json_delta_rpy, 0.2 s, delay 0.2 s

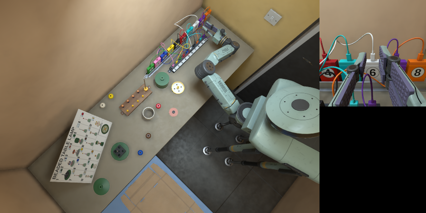R 695 -502 155, 97 -25 -3, -26 -97 -1, 24. Base. Camera 563 445 1440, 10 -21 -97, -87 -49 1

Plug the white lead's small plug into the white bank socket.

{"arm": {"position": {"x": -31.3, "y": 26.7, "z": -2.5}, "rotation": {"roll": 0.1, "pitch": 1.6, "yaw": -0.1}, "grip": 0.53}}
